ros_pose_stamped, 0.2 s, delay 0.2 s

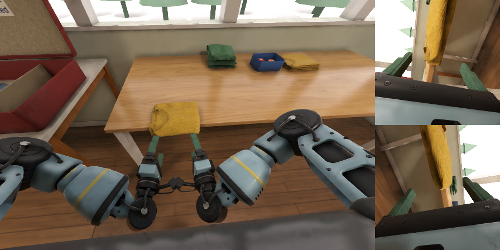R 464 -53 -10, 99 12 -9, 9 1 100, 108. L 465 84 -8, 99 -14 -9, -9 1 -100, 108. Base. Head -5 50. Camera 217 -7 418, 64 -6 -77, -9 -100 0
right_pose: {position: {x: 0.4638, y: -0.0531, z: -0.0104}, orientation: {x: 0.489, y: 0.555, z: 0.503, w: 0.446}}
right_gripper: {position: 0.1077}
left_pose: {position: {x: 0.4652, y: 0.0840, z: -0.0083}, orientation: {x: -0.484, y: 0.557, z: -0.510, w: 0.443}}
left_gripper: {position: 0.1080}
base: {forward: 0.0000, left: 0.0000, turn_left: 0.000}
head: {pan: -0.089, tilt: 0.874}

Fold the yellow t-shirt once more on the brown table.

right_pose: {position: {x: 0.5060, y: -0.0538, z: -0.0104}, orientation: {x: 0.487, y: 0.553, z: 0.505, w: 0.449}}
left_pose: {position: {x: 0.5073, y: 0.0813, z: -0.0083}, orientation: {x: -0.484, y: 0.557, z: -0.510, w: 0.443}}
